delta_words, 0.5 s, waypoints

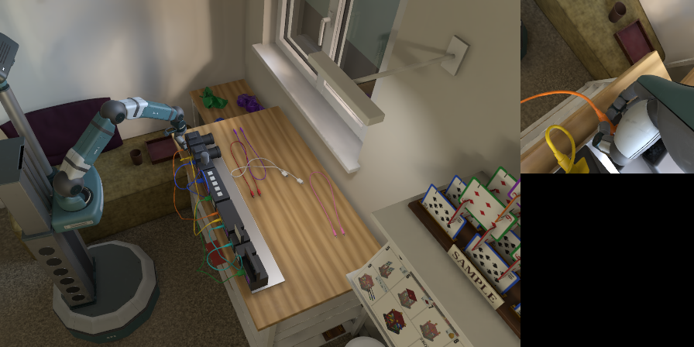R -328 1525 1489, 41 81 -42, -41 57 71, 0, tips 19 37 106, 19 56 108, 7 45 63. Base. Camera 2351, 3 75 66, 100 -4 0

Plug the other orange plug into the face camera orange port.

R right 3 up 2 away 2 tipaway 2 ccw 2 tipright 2t502520489i506478480m500499500 B500500500
